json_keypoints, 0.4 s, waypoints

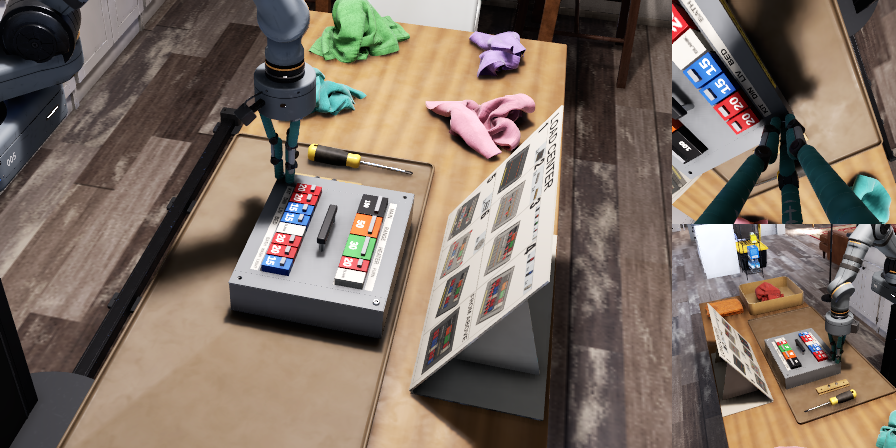R 508 235 920, 1 0 -100, -98 -20 0, 10. Base. Camera 836 -934 1837, -15 75 -65, 97 22 3
{"arm": {"points": [507.3, 235.4, 1039.8, 522.4, 237.9, 919.9, 493.4, 232.0, 919.7]}, "base": [0.0, 0.0, 0.000]}

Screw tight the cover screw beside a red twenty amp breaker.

{"arm": {"points": [506.8, 236.2, 1039.5, 516.8, 225.7, 919.6, 497.1, 245.2, 919.5]}, "base": [0.0, 0.3, 0.000]}
